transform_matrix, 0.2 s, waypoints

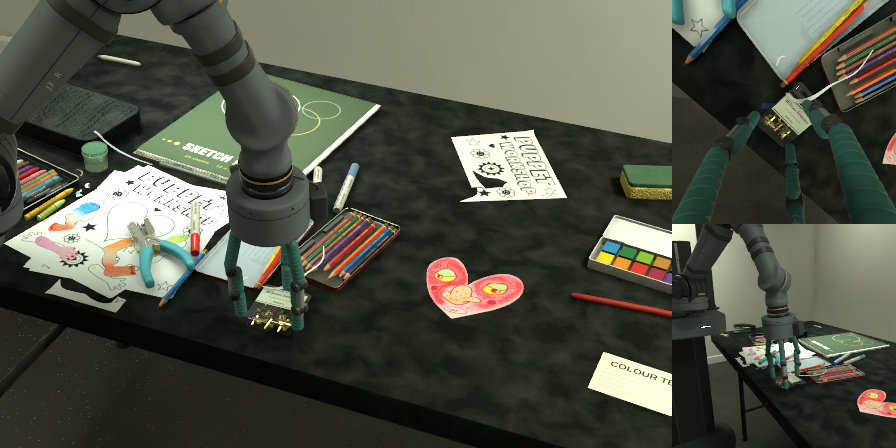R 476 276 28, 1 10 -100, -2 99 10, 76. Base. Camera 895 -690 873, -27 78 -56, 94 35 3
matrix: -1.000 -0.024 0.005 0.476 -0.023 0.995 0.099 0.276 -0.008 0.099 -0.995 0.028; gripper: 0.076
base: 0.000 0.000 0.000

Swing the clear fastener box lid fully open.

matrix: -1.000 -0.024 0.006 0.476 -0.024 0.995 0.100 0.277 -0.008 0.099 -0.995 0.027; gripper: 0.073
